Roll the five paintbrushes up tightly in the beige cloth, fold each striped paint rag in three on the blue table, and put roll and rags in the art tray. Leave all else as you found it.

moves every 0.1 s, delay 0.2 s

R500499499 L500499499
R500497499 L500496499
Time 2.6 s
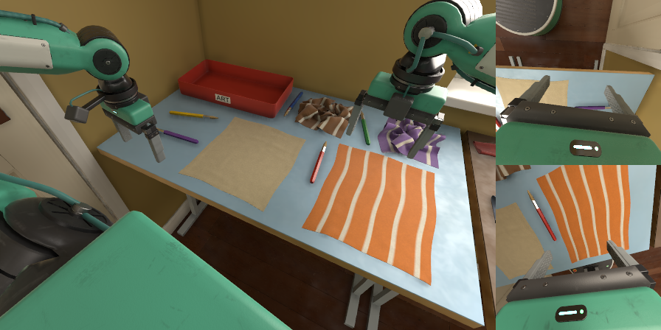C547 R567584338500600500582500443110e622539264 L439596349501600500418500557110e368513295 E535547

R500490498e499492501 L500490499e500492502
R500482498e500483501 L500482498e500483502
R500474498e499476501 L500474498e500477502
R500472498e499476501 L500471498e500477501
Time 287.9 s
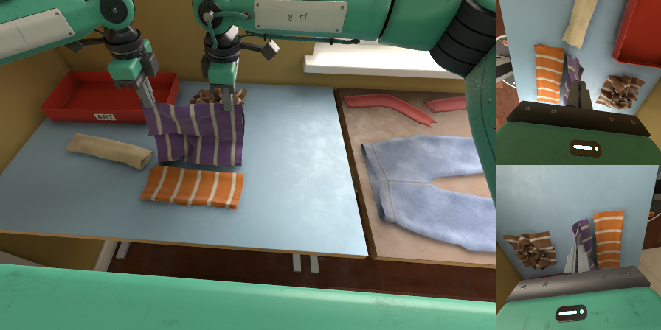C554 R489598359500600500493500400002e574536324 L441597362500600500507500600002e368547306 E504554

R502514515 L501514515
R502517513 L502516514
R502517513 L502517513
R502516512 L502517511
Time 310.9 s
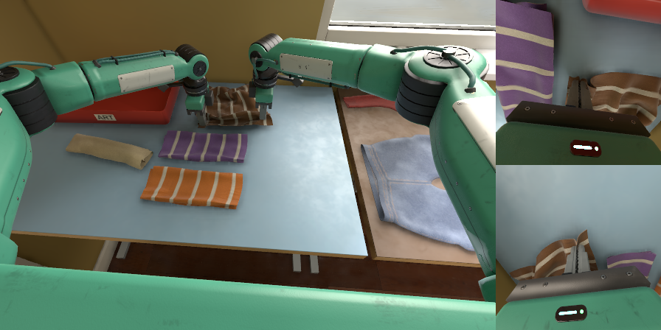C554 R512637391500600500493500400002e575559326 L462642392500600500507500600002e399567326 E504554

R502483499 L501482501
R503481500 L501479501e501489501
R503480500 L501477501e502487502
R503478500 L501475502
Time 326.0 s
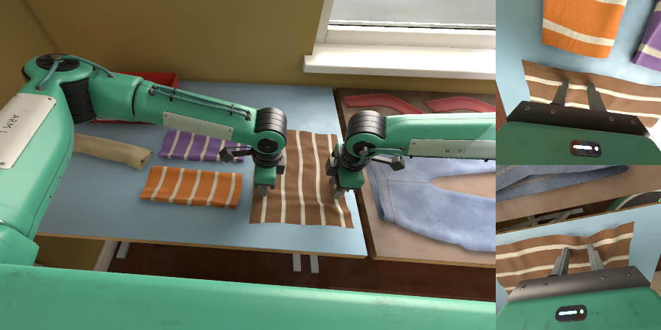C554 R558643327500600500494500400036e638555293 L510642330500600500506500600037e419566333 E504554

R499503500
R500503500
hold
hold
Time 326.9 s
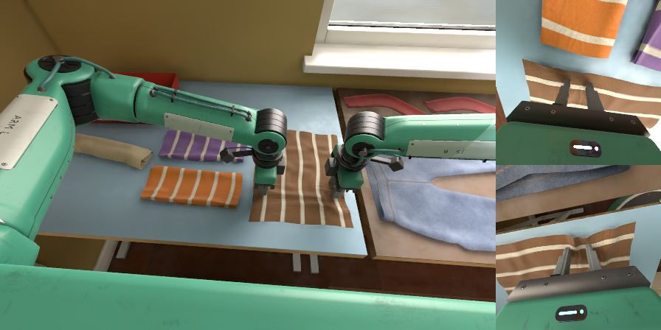C554 R558643327500600500494500400030e638556293 L510642331500600500507500600031e420566334 E504554

R500503503 L499504503
R500503503501500500495 L499504502500500500494
R500503503 L499504503
R500503503500501500495 L499504503500500500496
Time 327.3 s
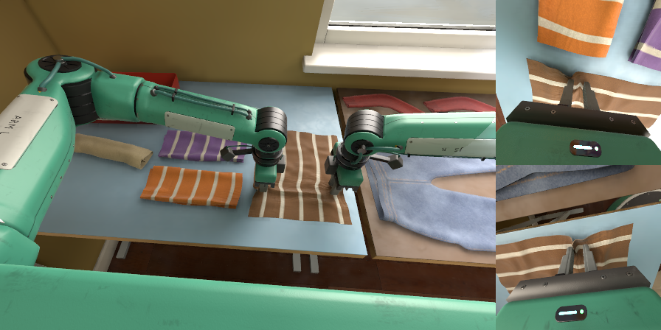C554 R558643328500600499494499400019e637556294 L510642332500600500507500600019e420566334 E504554

R500503503 L499504503
R500503503500500500497 L499504502500500500497
R501503503 L499504503
R501503502500500500497 L499504502500500500497
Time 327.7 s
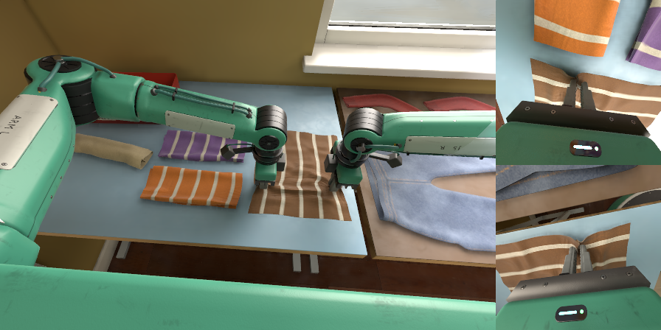C554 R558643330500600500493500400009e637556294 L511642333500600500507500600010e420566334 E504554

R501503502 L499504502
L498504502
R500503501501500499504 L498504501
hold
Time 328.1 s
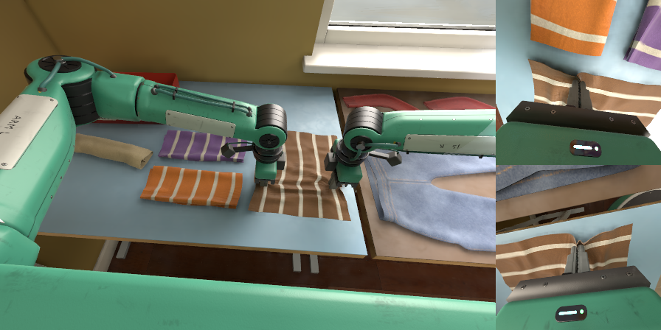C554 R558643331500600499493499400002e637556294 L511642334500600500507500600002e420567334 E504554

R500503500500500500500 L498504500500500500504
hold
hold
hold
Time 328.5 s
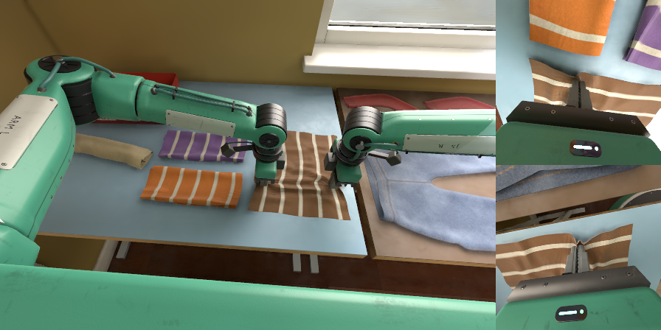C554 R558643331500600500493500400002e637556294 L511642334500600500507500600002e420567334 E504554

hold
R501498501 L498500501
R501493502 L498495503
R501487504 L499488504
R500480504 L499480504
R501475505e498487501 L499475505
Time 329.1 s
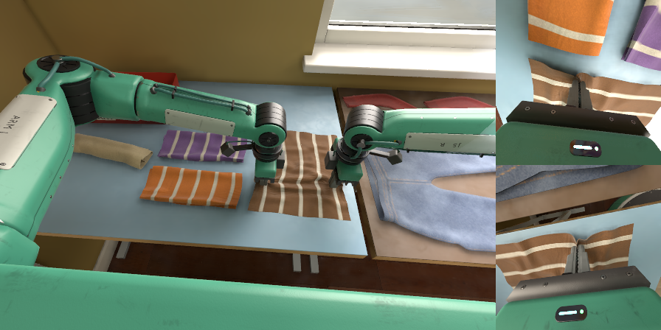C554 R558642331499600500493500400002e637555293 L511641335500600500507500600002e419565333 E504554

R501473506e498484501 L499473507
R501470508 L499471508
R501468509 L499468509
R501466509 L499466510e500480501
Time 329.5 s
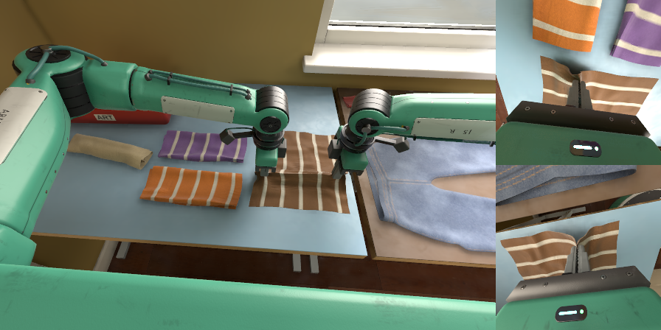C554 R559634334499600500493500400002e637551293 L511633337500600500507500600002e419561333 E504554

R501464509 L499465510
R501463510 L499463510
R501463510 L499463510
R500463509 L500463510
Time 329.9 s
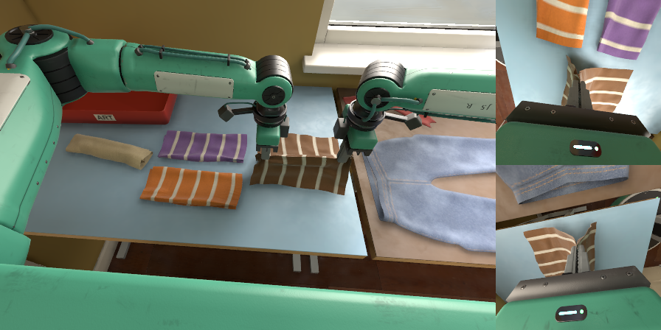C554 R559620338499600500493500400002e637545292 L511619341501600500507500600002e418554333 E504554

R500463508 L500464509
R500464507 L499465507e504482499
R500466506e495484501 L499466506e503481498
R500468504 L499468504
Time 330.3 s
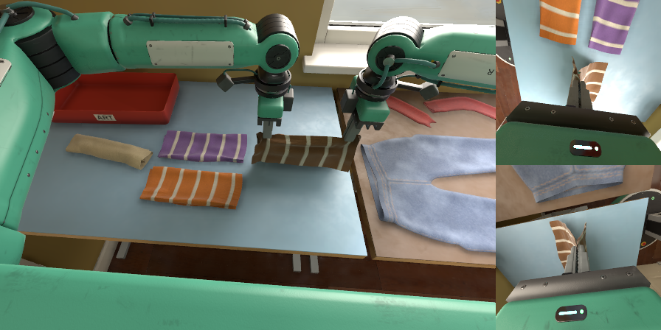C554 R559603342499600500493500400002e636538292 L511602346501600500507500600002e419545333 E504554

R500470503 L499470503
R500474502 L499474503
R500478501 L499478502
R500482501 L499483501
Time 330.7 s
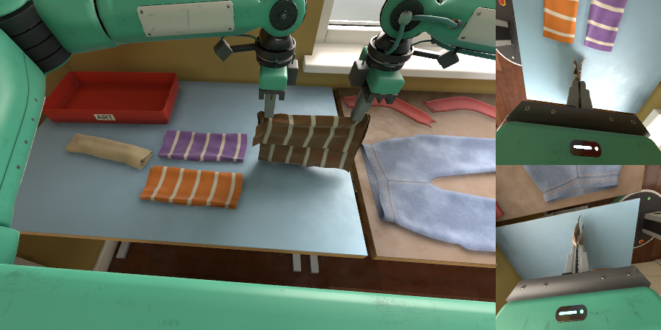C554 R560591344499600500493500400002e636533291 L511590348501600500507500600002e419539332 E504554

R499487500 L498487500
R499493499 L498493499
hold
hold
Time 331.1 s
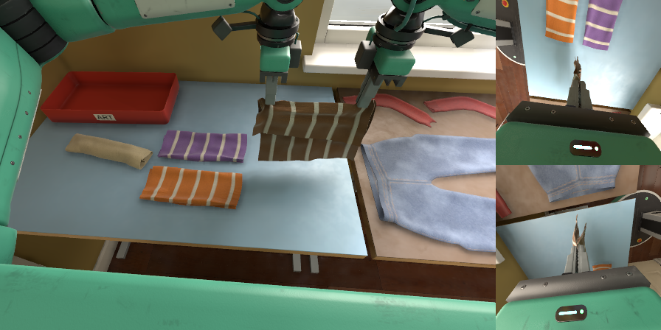C554 R559584345499600500493500400002e635530291 L511583348501600500507500600002e420535332 E504554

R500500500
hold
hold
hold
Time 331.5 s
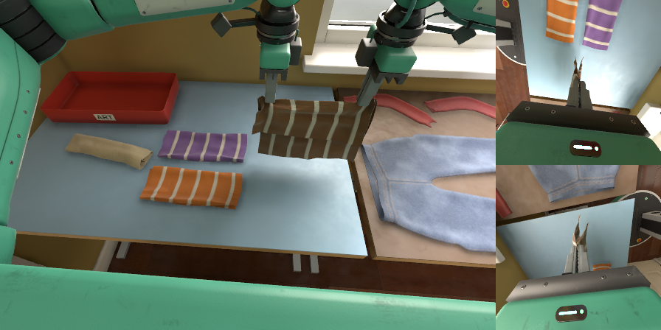C554 R560583345499600500493500400002e635530291 L511582348501600500507500600002e420535332 E504554

hold
hold
hold
hold
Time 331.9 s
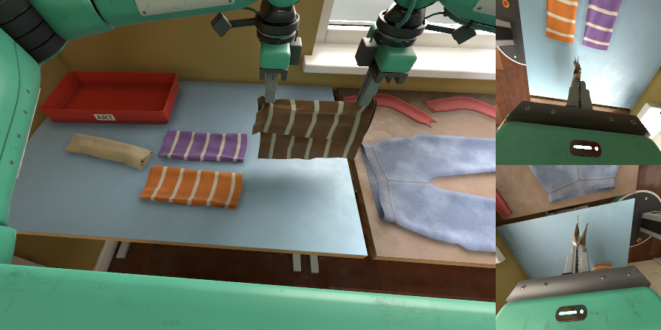C554 R560583345499600500493500400002e635530291 L511582348501600500507500600002e420535332 E504554

hold
hold
hold
hold
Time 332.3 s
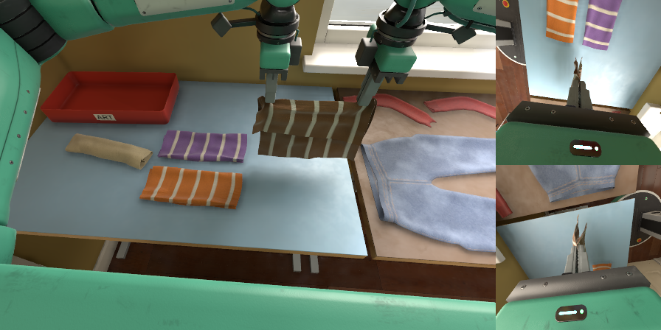C554 R560583345499600500493500400002e635530291 L511582348501600500507500600002e420535332 E504554

hold
hold
hold
hold
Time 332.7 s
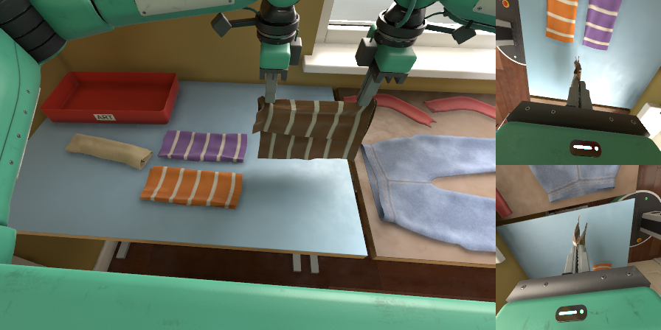C554 R560583345499600500493500400002e635530291 L511582348501600500507500600002e420535332 E504554

hold
hold
hold
hold
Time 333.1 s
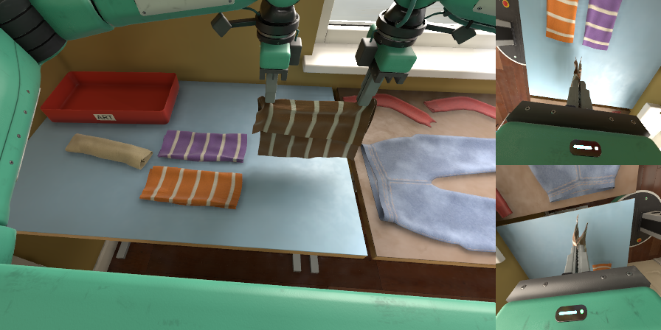C554 R560583345499600500493500400002e635530291 L511582348501600500507500600002e420535332 E504554

hold
hold
hold
R499505496 L498504495
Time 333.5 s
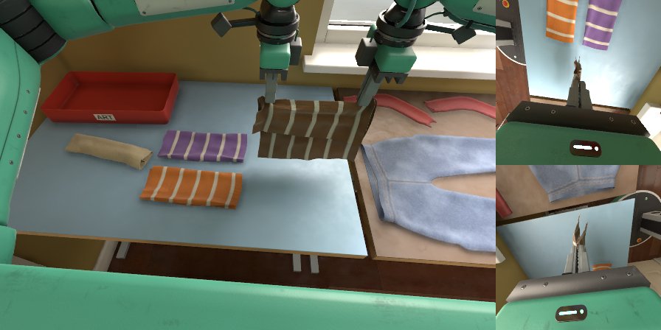C554 R560583345499600500493500400002e635530291 L511582348501600500507500600002e420535332 E504554

R498510493 L496509492
R498514492 L496513493
R498515495 L496514497
R498517500e498504504 L497515503e500506501
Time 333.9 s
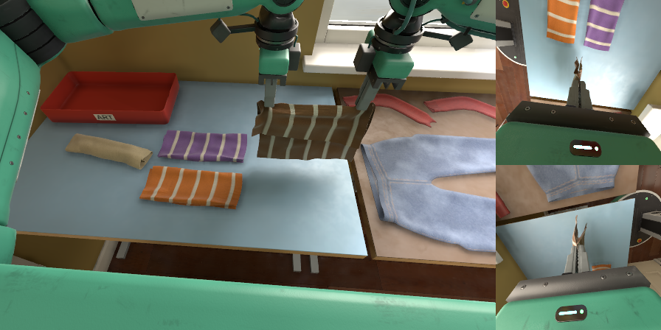C554 R559586344499600500493500400002e635531291 L511585347500600500507500600002e419536332 E504554

R498517506 L497515509
R499516511 L498514514
R500514514 L499512516
R500512517 L499511518
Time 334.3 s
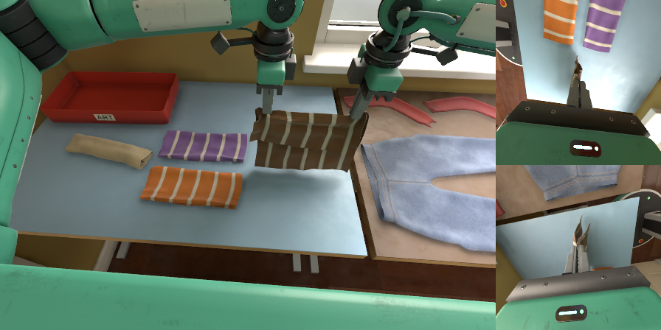C554 R558593345499600500493500400002e635532292 L510590349500600500507500600002e418539332 E504554

R500511519 L499511518
R501512519 L500512518
R501513519 L500513517
R501514518 L500515516
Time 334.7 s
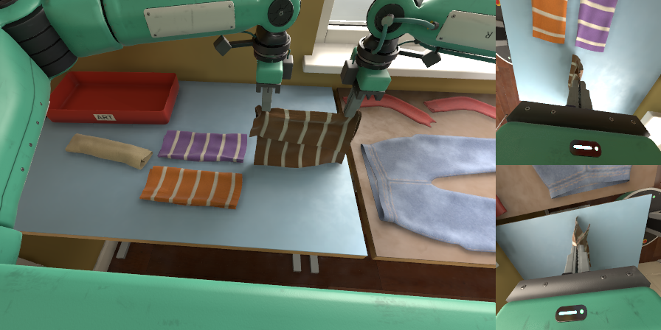C554 R559598352499600499493499400002e632535296 L510595357501600500507500600002e420542333 E504554

R501516516 L500516515
R501518515 L500517514
R501518514 L500518513e508508502
R501519512 L499518512
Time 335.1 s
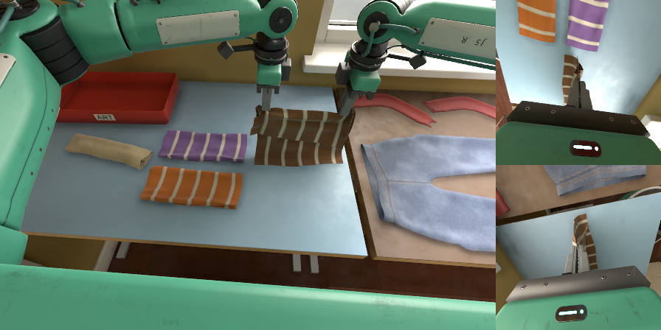C554 R559604360499600499493499400002e629538299 L511601363500600500507500600002e422546333 E504554

R501518511 L499518511
R500518510 L500517509
R500517510e492507508 L500517508
R501516509e493507507 L499516508
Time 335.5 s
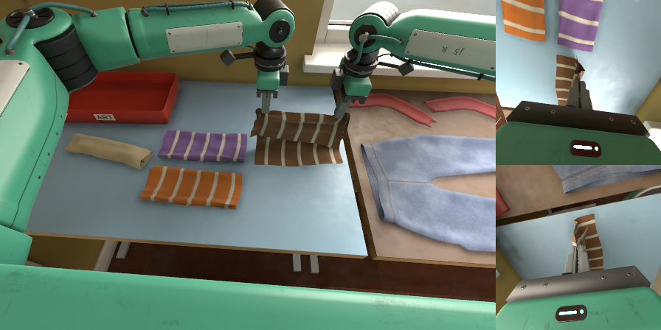C554 R559611365499600499493499400002e627542302 L511608369501600500507500600002e424549334 E504554

R501515508e494508506 L499515508
R500514506e493506506 L499513506
R500512505e493505506 L499511505
R500506503e496506504 L499506503
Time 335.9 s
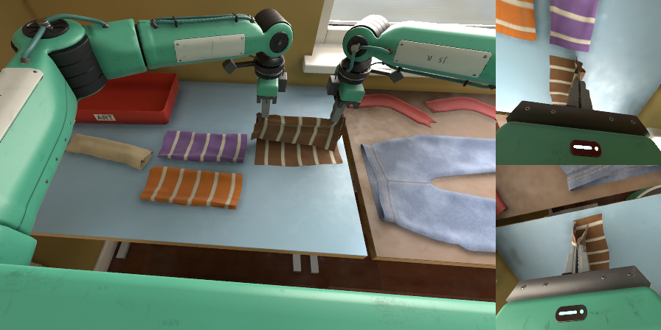C554 R560618369499600499493499400002e625545304 L512615372500600500507500600002e426553334 E504554

Re498503502
hold
hold
hold
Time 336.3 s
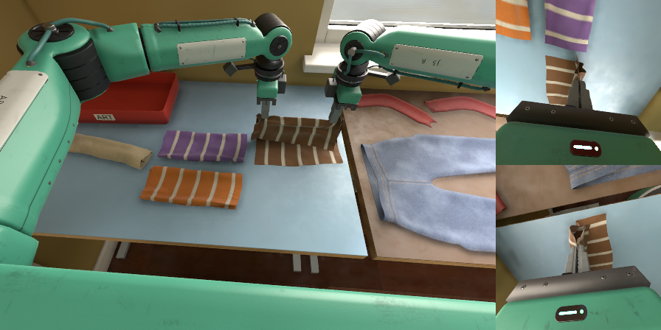C554 R560620370500600500493500400002e623546305 L512617373500600500507500600002e427554334 E504554

hold
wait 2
R500497501 L499499501
R500494504 L499499504
R500491507 L499499507
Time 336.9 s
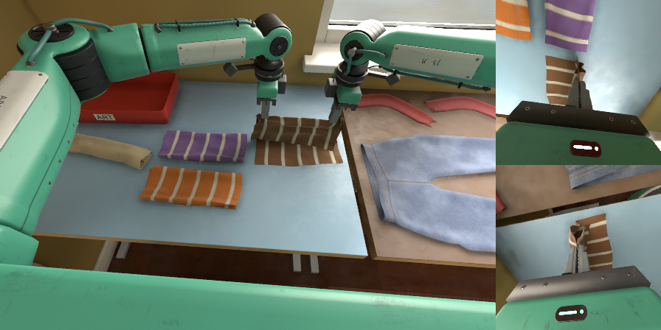C554 R560620370500600500493500400002e623546305 L512617373500600500507500600002e427554335 E504554

R500491508 L499499508
R500493509 L500500508
R501496510 L500501508
R501498510 L499501507
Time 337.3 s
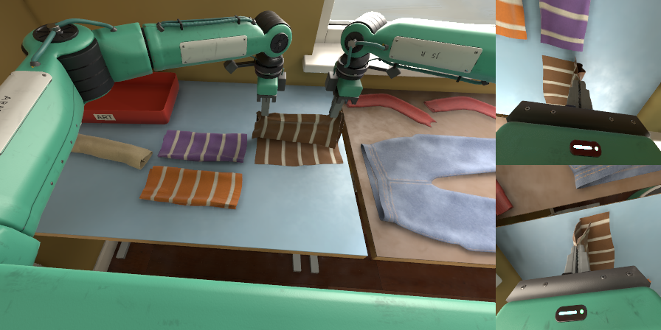C554 R560618373500600500493499400002e622545306 L512617377500600500507500600002e428554335 E504554

R500499508 L499501506
R500499504
hold
hold
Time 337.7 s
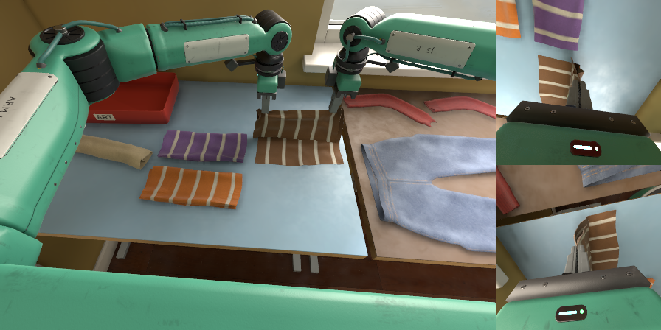C555 R560617377500600499493499400002e620545308 L512618380500600500507500600002e430555335 E504554

hold
hold
hold
R499500494501500499500 L498500494
R499502488502500499500 L498501489502500500500
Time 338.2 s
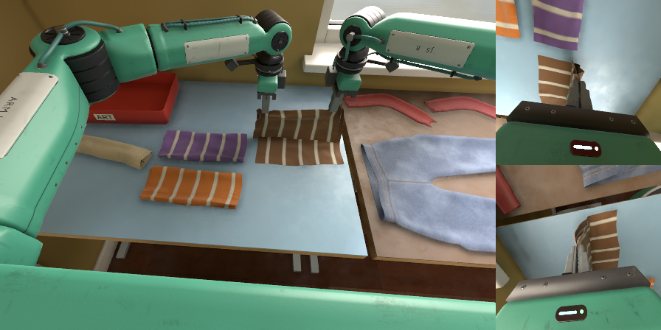C554 R560617378500600500493500400002e620545308 L512618380500600500507500600002e430555335 E504554

R499503484503500500500 L498502485503500500500
R499503483503500500500 L498502484503500500500e493497500
R499503482503500499500 L498502483503500500500
R499503481504500499500 L497502483504500500500
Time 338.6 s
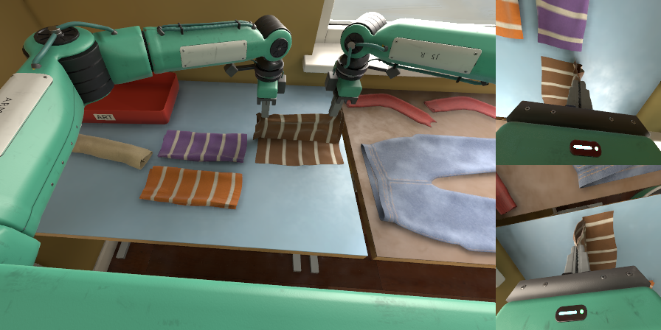C554 R560619372500600503493503400002e623545305 L512619375501600503507497600002e427555335 E504554

R499504480504500500500 L497504482505500500500
R499504480505500500500 L498504482505500500500
R499506481506500499500 L498505482505500500500
R499507481506500499500 L498507483506500500500
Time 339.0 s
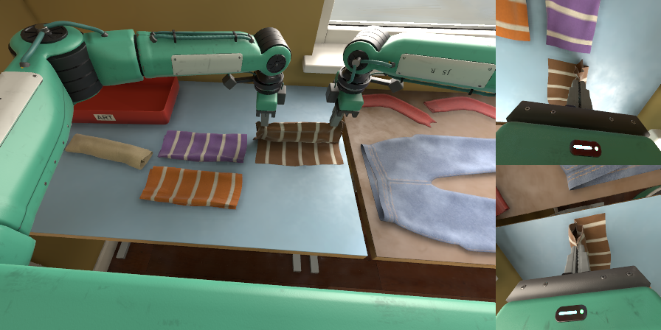C554 R560620366500600508493508401002e627545302 L511621369501600509507491599002e424554334 E504554

R499510481506500499500 L498510483506500500500
R500512482507500499500 L498511484506500500500
R500514484508500499500 L499512485507500499500
R500515486508500499500 L499513486507500499500
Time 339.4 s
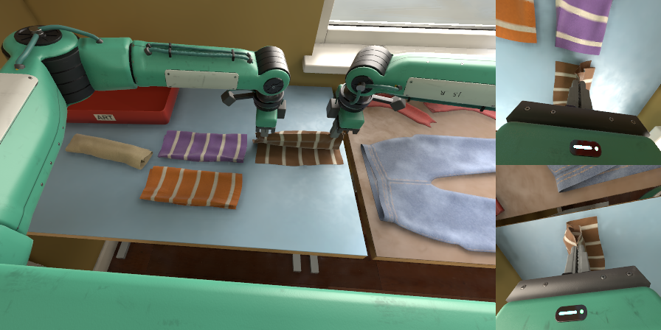C554 R559624359501599517493517402002e632546298 L511624362501599517507483598002e421555334 E504554

R499516488507500499500e503507497 L498515488507500500500e500504500
R499516489507500499500e502507498 L498515490507500500500
R500516491507500499500 L498515492507500500500
R500516492507500500500 L498514493507500500500
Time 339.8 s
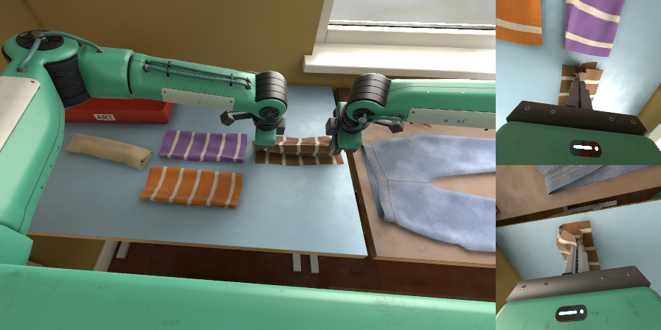C554 R559630354502596527493527404002e635549295 L511630357502596527507473596002e419556334 E504554

R500516493506500500500 L499514494506500500500
R500515494505500499500 L499514494506500499500
R499515495505500499500 L499513495505499499500
R499513496504500499510 L498512496504499500510
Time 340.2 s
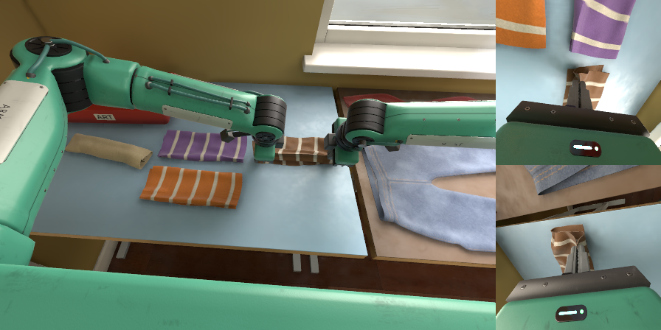C554 R559637351502593536494536407002e636553294 L511636355502594535507465593002e420559334 E504554

R500507496500500500507 L498507497500500501507
R500502497495500500512 L499502496495500501508
R499498497491500500500 L499498496491500500500
R498497496487500501512 L499497496487500500504
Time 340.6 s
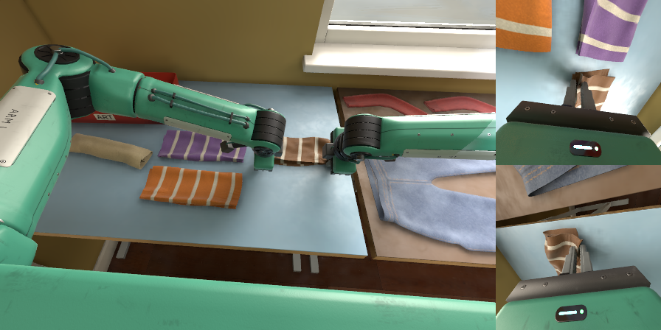C554 R559641349502593538494538408008e637556294 L511640353502593538506462592009e420562334 E504554

R498497493485500501500e493492508 L498498493485500501500e500501500
R498498490484500501500e492492508 L499499490484500502500e501502500
R498498487484500501500 L499499487484500501500e502503500
R498497486485500501506 L499497486485500501506
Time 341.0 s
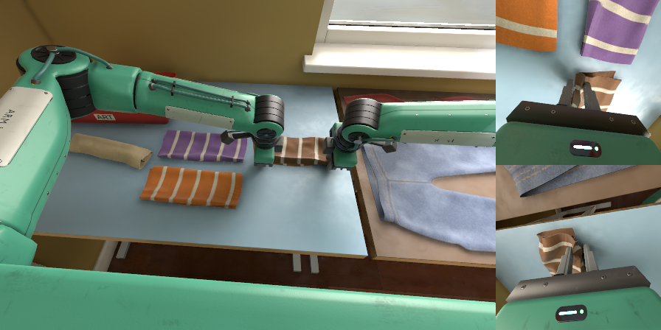C554 R559641347501598520494520402022e635554296 L510640351501598520507480598022e420562333 E504554

R499491488489500501500 L499490489489500501500
R499485492494500500500 L499485492494500500500
R499487496497500500500 L499487496497500500500
L498494498499500500500
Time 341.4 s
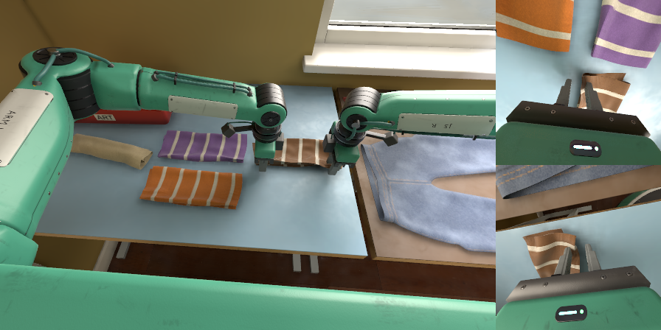C554 R559639342500600501494501400028e633552297 L510638346500600501507499600028e420563333 E504554

hold
R500500499
L500500499
hold
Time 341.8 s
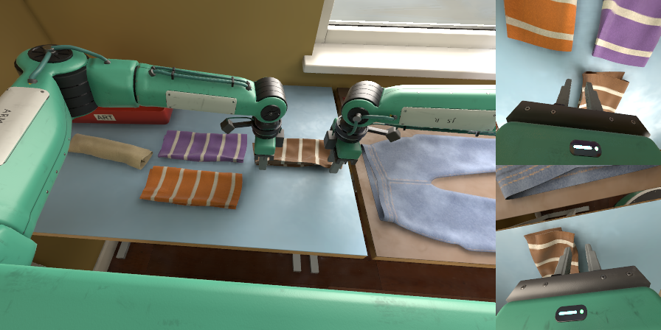C554 R558637342500600500494500400028e633551297 L510636346500600500507500600028e420562333 E504554

R500497501500500500514 L500498500500500500514
R500495504 L502495503
R500493506 L505492506
R500492508 L507491507
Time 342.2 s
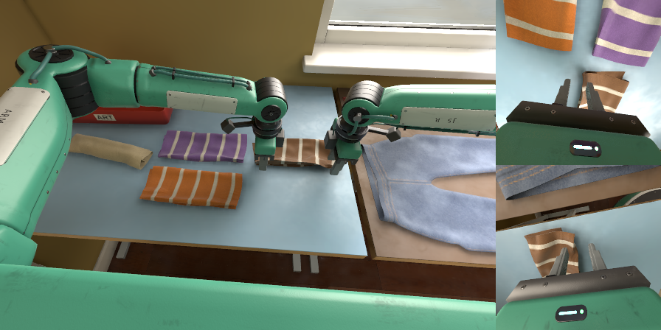C554 R559637342500600500494500400042e634551297 L510636346500600500507500600041e420562333 E504554

R501492511 L509492509
R502493514 L511494511
R503497515 L513497513
R503502515 L513501512
